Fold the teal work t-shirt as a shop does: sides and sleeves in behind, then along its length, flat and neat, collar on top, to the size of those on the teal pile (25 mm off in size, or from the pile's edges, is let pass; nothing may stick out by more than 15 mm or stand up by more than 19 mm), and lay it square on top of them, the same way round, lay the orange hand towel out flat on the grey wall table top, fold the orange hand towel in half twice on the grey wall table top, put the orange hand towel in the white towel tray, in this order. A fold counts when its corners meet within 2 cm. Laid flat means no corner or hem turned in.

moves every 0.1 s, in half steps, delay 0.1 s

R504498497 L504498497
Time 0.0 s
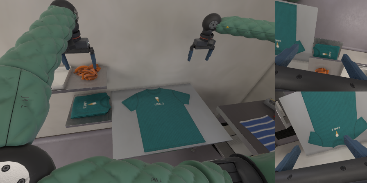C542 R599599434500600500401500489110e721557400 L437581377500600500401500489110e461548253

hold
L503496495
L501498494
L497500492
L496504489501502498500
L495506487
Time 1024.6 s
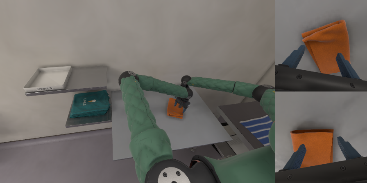C542 R609722473501600504600499490084e703633391 L598720435499599512428491568083e488613392

R486496496500516500503 L489500508499464493504
R485496495500516500500 L489502508499464493500
R485494495503516499503 L489500510499466493500
R487496494503514499500 L489500508498470495500
R491496496500512500500 L493502506498474495503
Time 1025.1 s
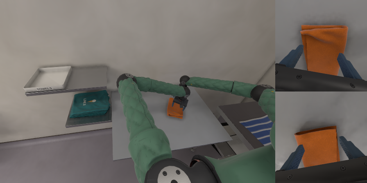C542 R606722472501600505597500476089e701633392 L595721438502599511409497542087e485616390

R493496497500510500500 L494502504499480497500e504514500
Re481506507 L495500502499488497500
R495496497502502501500 L497496501499494497500
hold
hold
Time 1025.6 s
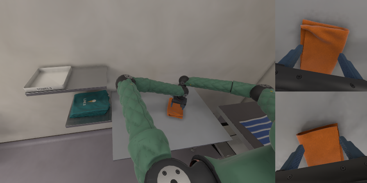C542 R605722472501600505595500470089e700633392 L594722439504599510405501530090e484617390

hold
R499500497 L499500497
R499504497 L500504500
R499510497 L501510503
R499514497498500499500 L500512504
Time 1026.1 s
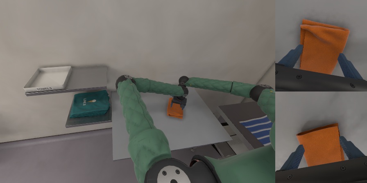C542 R605723472501600505595500470089e700634392 L595723440504599510405501530090e484618390

R497518496 L499516506499500502500
R495520496 L501520507499500502497
R497522496 L501524507
R499522497500500500497 L500524504500500500500
R497522496497500501497 L501522503
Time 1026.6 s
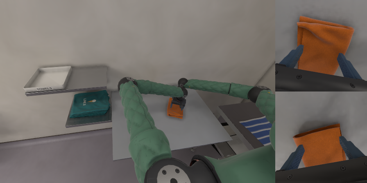C542 R605729472501600504595500470089e698637392 L595730442503600509405500530087e487622390

R497524496 L500522500498500499500
R499524497 L498524499
R499524497 L499524497
R499520497500500500500 L499520497499500502500e523520502
R499516497 L498516499
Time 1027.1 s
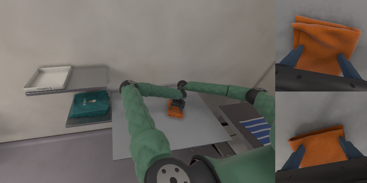C542 R605736472501600503595500470086e696641392 L595736442502600507405500530087e489627390

R499510497497500501500 L498510499
R499508497 L499508497498500499500
hold
hold
hold
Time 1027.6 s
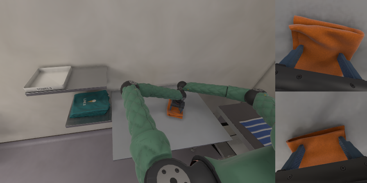C542 R605738472500600501595500470086e695642392 L595738442502600506405500530087e490628390

R499502497500500500497 L499502497500500500497
hold
hold
L497500496500500500497
hold
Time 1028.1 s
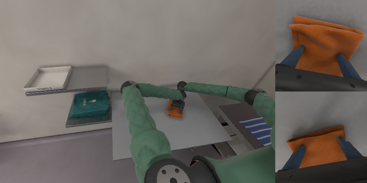C542 R605738472500600501595500470084e695642392 L595738442502600506405500530082e490628390

hold
R499500497501500498497 L499502497500500500497
hold
R499500497500500500497
hold
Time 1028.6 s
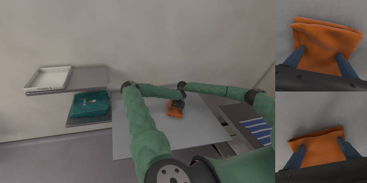C542 R605738472500600502595500470078e695642392 L595738442502600506405500530079e490628390

R499502497
R499502497501500498497 L497500496500500500497
hold
hold
R499500497500500500497 L499502497500500500497
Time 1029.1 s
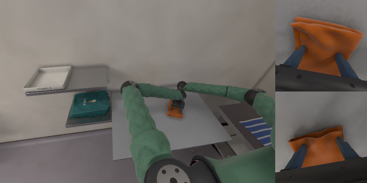C542 R605738472501600502595500470076e695642392 L595738442502600506405500530076e490628390

hold
L497500496500500500497
R499502497500498500497
L497502496500500500497
R499500497500500500497 L499502497
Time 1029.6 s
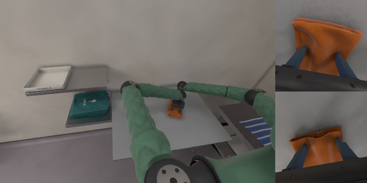C542 R605738472500600501595500470071e695642392 L595738442502600506405500530069e490628390

hold
hold
R499502497501500498497 L497500496500500500497
hold
hold
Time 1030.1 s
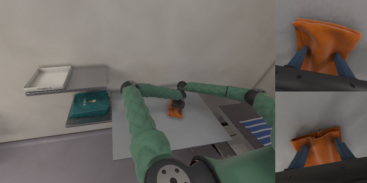C542 R605738472501600502595500470065e695642392 L595738442502600506405500530066e490628390

hold
R499500497500500500497 L499502497500500500496
hold
L497500496
hold
R499500497500500500495 L499500497500500500495
hold
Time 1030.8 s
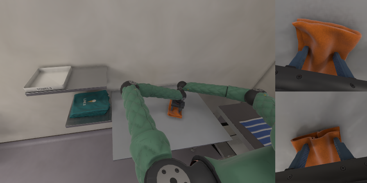C542 R605738472500600502595500470058e696642392 L595738442502600506405500530058e490628390

hold
hold
R499502497501500498496 L497500496500500500496
hold
hold
hold
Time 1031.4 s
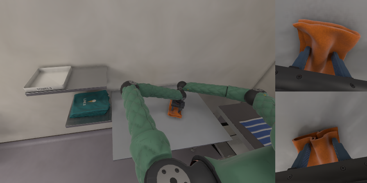C542 R605738472501600502595500470055e695642392 L595738442502600506405500530054e490628390

R499500497500498500496 L499502497500500500496
hold
R499500497500500500497
L497500496500500500497
R499502497500500500497 L497500496500500500495
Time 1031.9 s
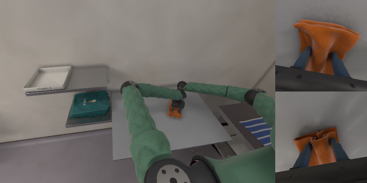C542 R605738472500600502595500470049e695642392 L595738442502600506405500530048e490628390

hold
R499500497500500500495 L499500497500500500495
hold
R499502497501500498495 L499500497500500500496
hold
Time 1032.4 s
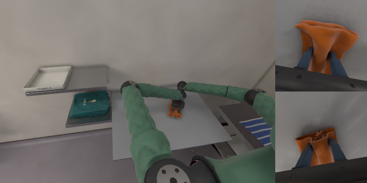C542 R605738472500600502595500470039e695642392 L595738442502600506405500530039e490628390

hold
R499500497500500500495 L497502496500500500495
hold
hold
R499502497500500500495 L499500497500500500494
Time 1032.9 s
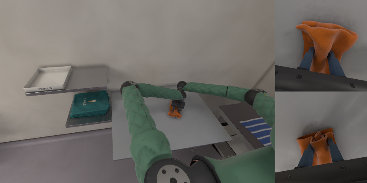C542 R605738472500600502595500470035e695642392 L595738442502600507405500530035e490628390

hold
R499502497500500500494 L499500497500500500494
hold
R501502498501500498494 L497502496500500500494
hold
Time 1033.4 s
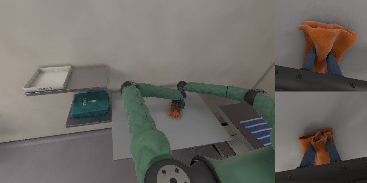C542 R605738472500600502595500470027e695642392 L595738442502600507405500530024e490628390

L497502496500500500494
R498502499
R498502499500500500494
hold
L497502496500500500494
hold
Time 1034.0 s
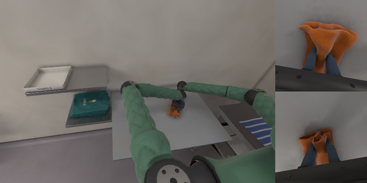C542 R604738472500600501595500470026e695642392 L595738442502600507405500530022e490628390

R499502497500498500494
hold
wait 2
R499498497 L497496496
R499492497 L497492496
R498486499503500499504 L497486496500500500504
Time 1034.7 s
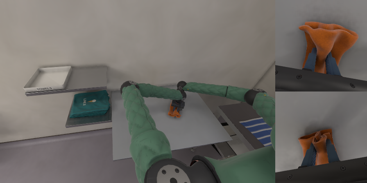C542 R605738472500600501596500470024e696642392 L595737443502600507405500530022e490628390

R498480499 L499480497
R499474497 L500474496
R499468497500500500504 L498470495500500500504e507490503
R499464497 L497466496
R501464498500500500504 L497464496
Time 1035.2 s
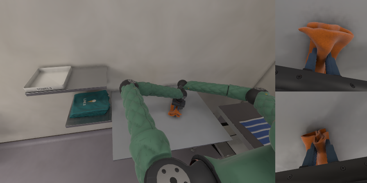C542 R604732472500600502596500470022e697638392 L595732442502600507405500530021e488623390

R499468497 L497468496
R498466499 L499468497
R498466499 L499468497
R498466499 L499466497
R498470499e487490509 L499470497
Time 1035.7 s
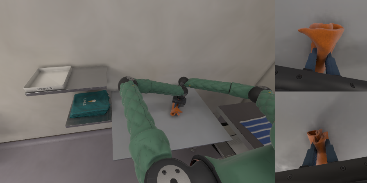C542 R605724472500600502596500470021e699635392 L595724443502600507405500530021e487619390

R498474499 L499474497e509492504
R499480497 L497482496e514500504
R499484497 L497486496e508502502
Le511512501
L499496497
